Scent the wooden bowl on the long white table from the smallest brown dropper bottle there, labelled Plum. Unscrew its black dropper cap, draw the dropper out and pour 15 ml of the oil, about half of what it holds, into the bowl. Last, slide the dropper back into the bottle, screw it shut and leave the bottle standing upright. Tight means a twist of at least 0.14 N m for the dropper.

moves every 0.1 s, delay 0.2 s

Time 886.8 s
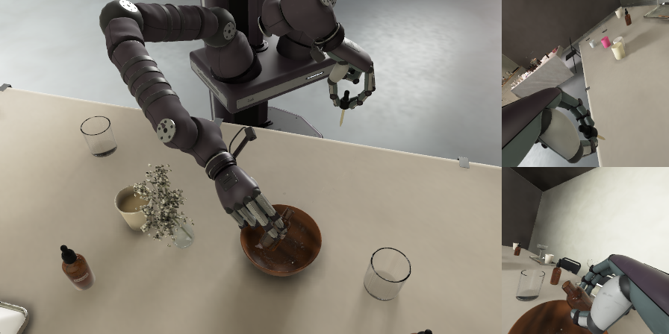C547 R516670368560571462517443420028t516518640i523561641m505560641r491537557l477536552e426619478 L556648440500600500400500501017t516475640i524444640m507443640r491464558l477465552e530595535

R541498523515485496500 Lt501490498i498506498
R546498524516484496500
R546499525516485496500
R547500525515485497500
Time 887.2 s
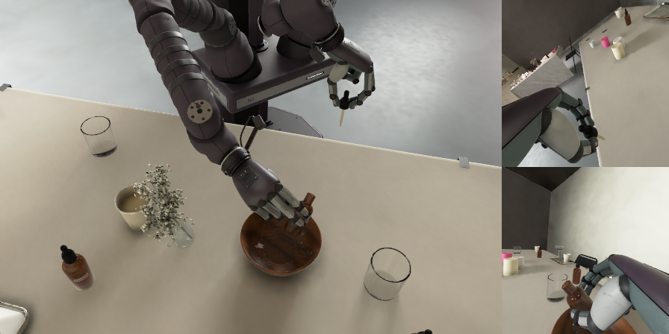C547 R529668376568571483527455415028t516518640i523561641m505560641r491537557l477536552e445602479 L556648440500600500400500501017t516475640i523443640m507443640r491464558l477465552e530595535

R544502526515485497500 Lt501489498
R541504530515484496500
R535507534515484496500
R529510539514484495500 Lt501490498
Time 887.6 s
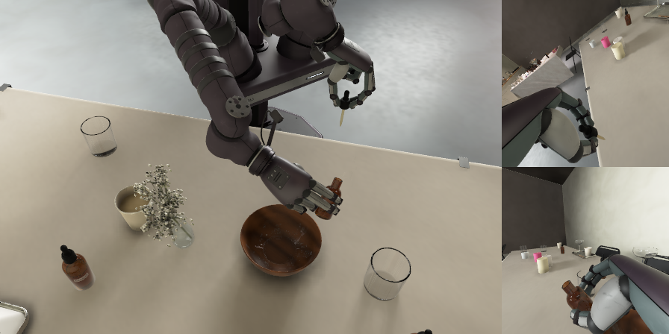C547 R544668386572569509541469414028t516518640i523561641m505560641r491537557l477536552e456601476 L556648440500600500400500501017t516474640i523443640m507443640r491464558l477465552e530595535

R524513544514485495500 Lt501491498i499506498m499503499
R520516548515485495500
R518518551515484496500
R517519551515484496500 Lt500492498
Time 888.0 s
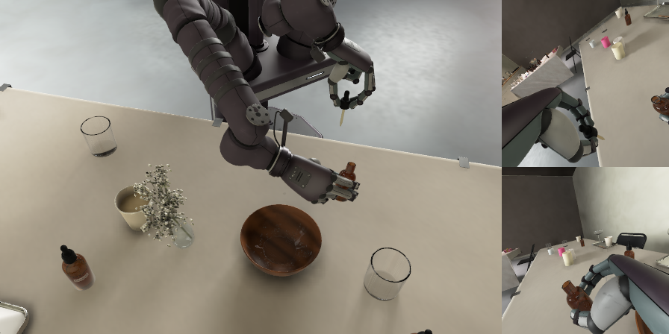C547 R554672401571562534556481419028t516518640i523561641m505560641r491537557l477536552e461604472 L556648440500600500400500501017t516474640i523443640m506443640r491464558l477465552e530595535

R516520551515484496500
R514519549514485495500 Li499505498
R509518546513486496500
R502516542511488496500
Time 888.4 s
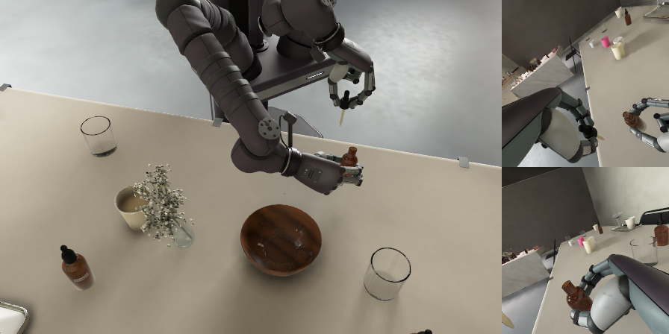C547 R559678419565550557569492428028t516518640i523561641m505560641r491537557l477536552e462607470 L556648440500600500400500501017t515475640i523443640m506443640r491464558l477465552e530595535

R495515536509490497500 L500500502t501491498i499506498
R489514528507492498500 L500502501t501490498
R488513521505495499500 L500504501499500500500
R490511513503497499500 L500507501498500501500
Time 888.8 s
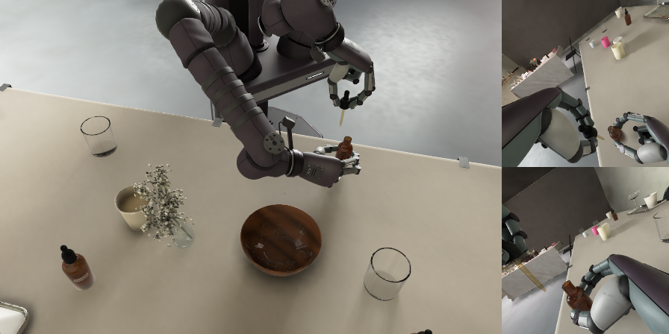C547 R560683432559540570578497437028t516518640i523561641m505560641r491537557l477536552e462612467 L556648440500600500400500501017t515474640i523443640m506443640r491464558l477465552e530595535

R494509508 L499508501497500501500
R497506504500499500500 L500507501
L500504501498500501500t501492498
R499502501
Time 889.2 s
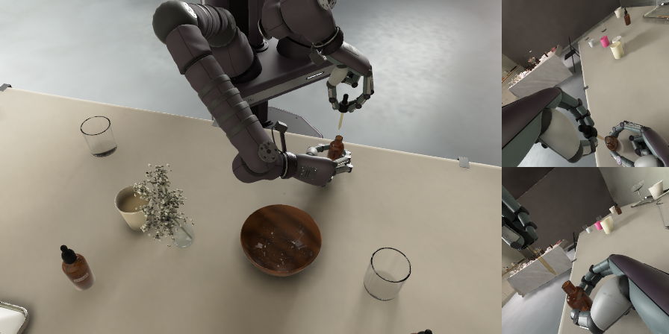C547 R556687438556536575581499441028t516518640i523561641m505560641r491537557l477536552e460614466 L555651439499600498400499501016t515474640i523443640m506443640r491464558l477465552e530595536

hold
L500499501
hold
Lt501490498
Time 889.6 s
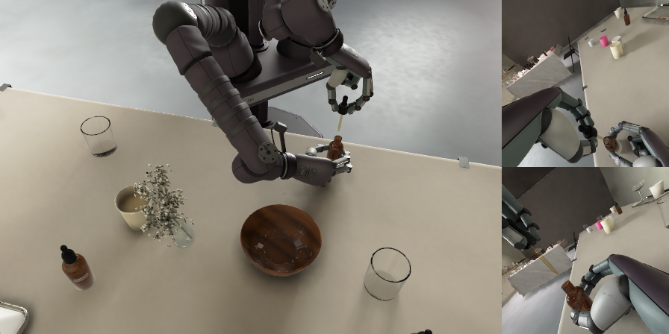C547 R555688438555536575581499441028t516518640i523561641m505561641r491537557l477536552e460614466 L555652439498600497400498501017t515474640i523443640m506443640r491464558l477465552e529594537

hold
hold
hold
hold
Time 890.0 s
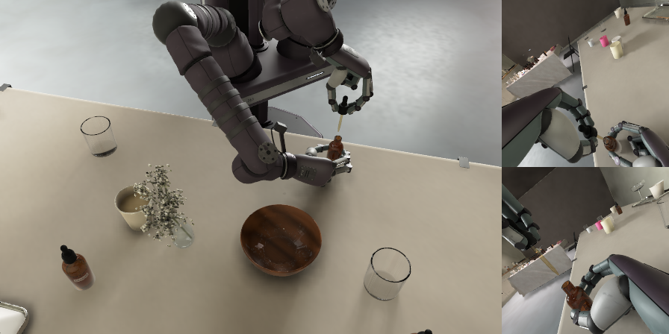C547 R555688438555536575581499441028t516518640i523561641m505561641r491537557l477536552e460614466 L555652439498600497400498501016t515474640i523443640m506443640r491464558l477465552e529594537

hold
hold
hold
Lt500491498
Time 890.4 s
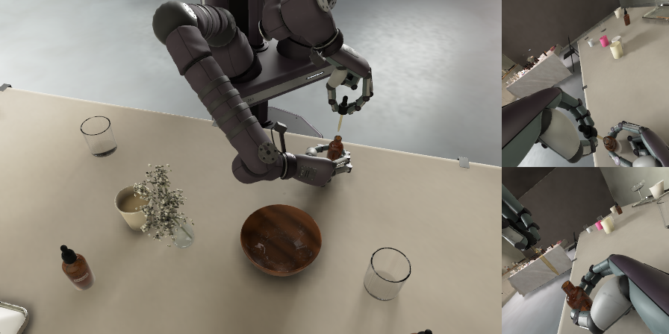C547 R555688438555536575581499441028t516518640i523561641m505561641r491537557l477536552e460614466 L555652439498600497400498501016t515474640i523443640m506443640r491464558l477465552e529594537

hold
hold
hold
hold
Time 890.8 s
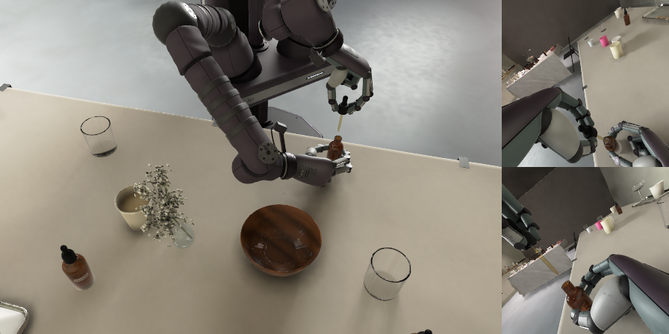C547 R555688438555536575581499441028t516518640i523561641m505561641r491537557l477536552e460614466 L555652439498600497400498501016t514474640i523443640m506442640r491464558l477465552e529594537

hold
hold
hold
hold
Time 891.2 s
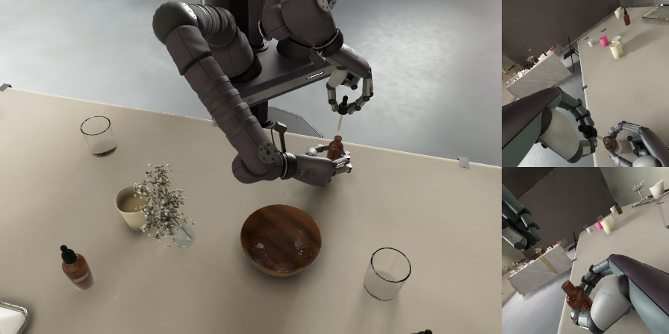C547 R555688438555536575581499441028t516518640i523561641m505561641r491537557l477536552e460614466 L555652439498600497400498501016t514474640i523443640m506442640r491464558l477465552e529594537

hold
hold
hold
hold
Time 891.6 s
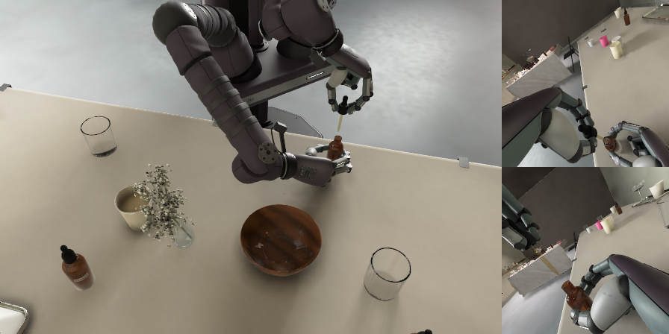C547 R555688438555536575581499441028t516518640i523561641m505561641r491537557l477536552e460614466 L555652439498600497400498501016t514474640i523443640m506442640r491464558l477465552e529594537

hold
hold
hold
hold
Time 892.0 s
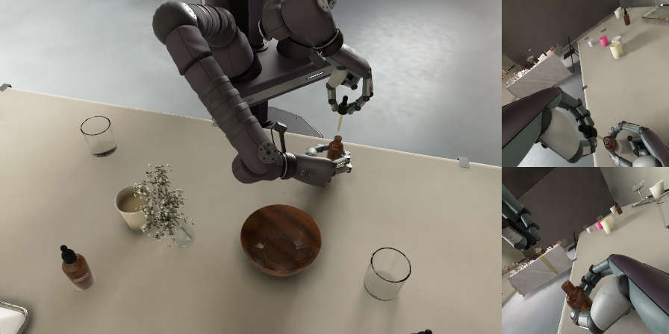C547 R555688438555536575581499441028t516518640i523561641m505561641r491537557l477536552e460614466 L555652439498600497400498501016t514474640i523443640m506442640r491464558l477465552e529594537

hold
L501501501
L501503501501500500500
L501507501t502491498
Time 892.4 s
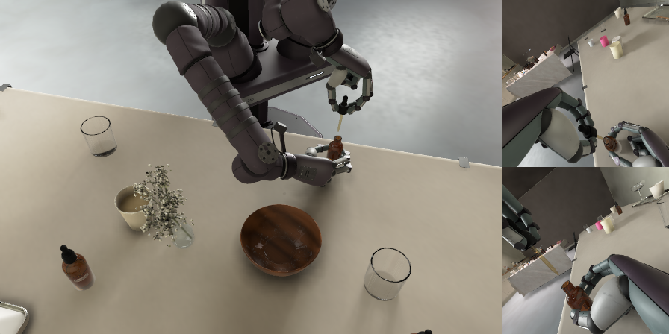C547 R555688438555536575581499441028t516518640i523561641m505561641r491537557l477536552e460614466 L555652439498600497400498501016t514474640i523443640m506442640r491464558l477465552e529594537

L502510502
L502511502501500500500
L501511502
L500510501
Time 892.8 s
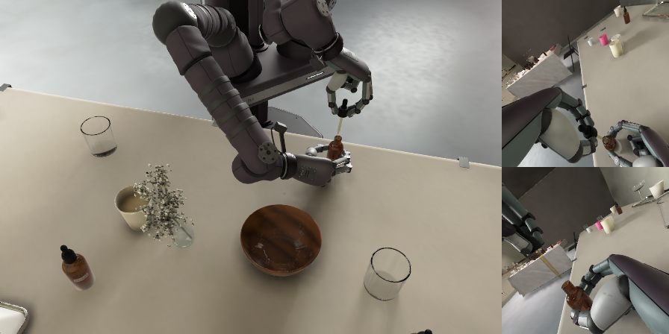C547 R555688438555536575581499441028t516518640i523561641m505560641r491537557l477536552e460614466 L556654439498600498400498501017t515474640i523443640m506442640r491464558l477465552e529595536

L500510501
L500508501
L501506501
hold
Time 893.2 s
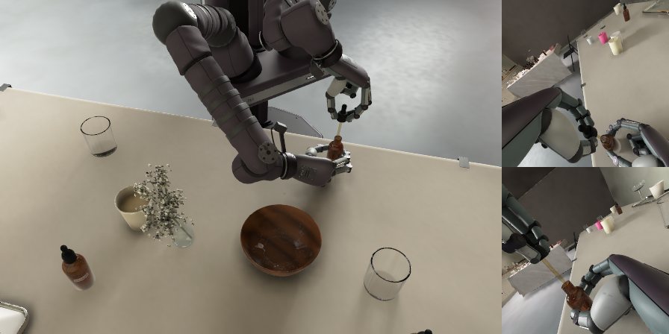C547 R555688438555536575581499441028t516518640i523561641m505560641r491537557l477536552e460614466 L556658439498600498400498501016t515474640i523443640m506443640r491464558l477465552e529596536

hold
Lt501489498i499507498m500504499
Lt501489497m500504498
hold
